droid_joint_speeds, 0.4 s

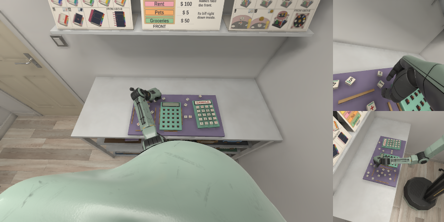R joints -38 25 70 -37 -72 73, 660 313 925, 13 7 -99, 88 -47 8, 14, tips 19 33 149, 21 80 150, 8 52 90, -14 48 79. Torso joints 788. Base. Camera 95 22 1754, 50 16 -85, 31 -95 0

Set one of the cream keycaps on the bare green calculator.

[-0.09, 0.28, -0.58, -0.20, -0.21, 0.78, 0.87, 0.000, 0.000, 0.000, 0.000, 0.000, 0.000, 0.000, 0.000, 0.000, 0.000, 0.000, 0.000, 0.000, 0.000, 0.000, 0.000]
